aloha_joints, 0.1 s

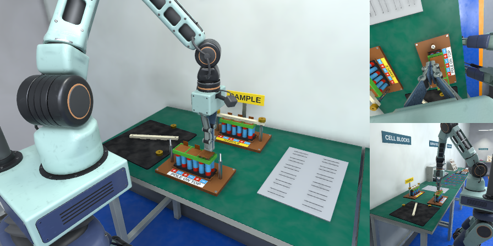R joints 154 -34 125 127 44 42 -155, 382 -134 891, 0 1 -100, -100 -8 0, 0. Torso joints 354. Base. Camera -180 -523 1300, 68 59 -44, 63 -78 -6
[2.696, -0.589, 2.180, 2.209, 0.764, 0.732, -2.702, 0.00, 0.354, 0.000, 0.000, 0.000]

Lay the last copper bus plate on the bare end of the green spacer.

[2.703, -0.596, 2.189, 2.206, 0.773, 0.728, -2.707, 0.00, 0.354, 0.000, 0.000, 0.000]
